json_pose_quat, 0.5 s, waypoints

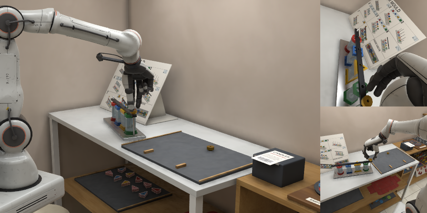R 519 -174 945, 0 -2 -100, 94 34 0, 34, tips 22 38 177, 34 94 178, 9 94 178, -15 57 93, -30 56 85. Base. Camera -880 -1125 1350, 84 49 -24, 51 -86 0
{"arm": {"position": [0.519, -0.174, 0.945], "rotation": [0.006, 0.573, 0.819, -0.005], "gripper": 0.034, "thumb": [0.022, 0.038, 0.177], "index": [0.034, 0.094, 0.178], "middle": [0.009, 0.094, 0.178], "ring": [-0.015, 0.057, 0.093], "little": [-0.030, 0.056, 0.085]}, "base": [0.000, 0.000, 0.000]}

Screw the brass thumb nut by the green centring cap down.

{"arm": {"position": [0.520, -0.174, 0.934], "rotation": [0.001, 0.207, 0.978, -0.003], "ring": [-0.015, 0.058, 0.093], "little": [-0.030, 0.056, 0.084]}}
